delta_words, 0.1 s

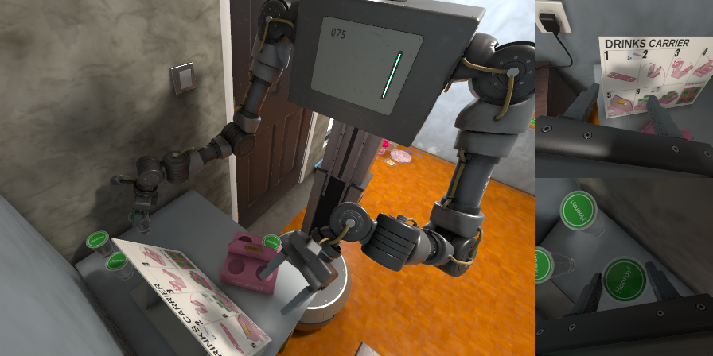R -408 704 532, -41 91 -10, -26 0 97, 64. L 49 517 212, -64 67 -38, -51 0 86, 72. Base. Camera 1581, 4 69 73, 100 -6 0

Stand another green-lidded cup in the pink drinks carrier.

R right 35 up 36 near 16 ccw 10 close 2 L right 1 tipaway 0 B500500500
